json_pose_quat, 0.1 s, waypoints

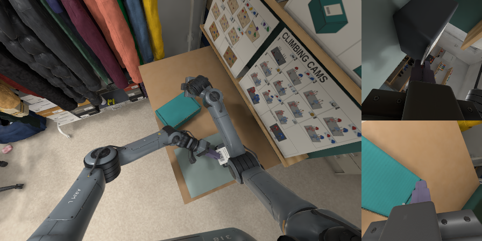R 663 -101 170, 53 17 -83, 84 -21 49, 0. L 285 -206 92, -49 -81 -32, 9 -42 90, 6. Base. Head -9 69. Camera 215 -8 856, 36 -5 -93, -15 -99 0
{"right": {"position": [0.663, -0.101, 0.170], "rotation": [0.111, 0.731, 0.617, 0.269], "gripper": 0.000}, "left": {"position": [0.285, -0.206, 0.092], "rotation": [0.531, 0.808, -0.098, -0.237], "gripper": 0.006}, "base": [0.000, 0.000, 0.000], "head": [-0.151, 1.201]}

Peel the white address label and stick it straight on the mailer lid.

{"right": {"position": [0.662, -0.102, 0.170]}, "left": {"position": [0.285, -0.207, 0.088], "rotation": [0.526, 0.810, -0.096, -0.242], "gripper": 0.000}, "head": [-0.150, 1.200]}
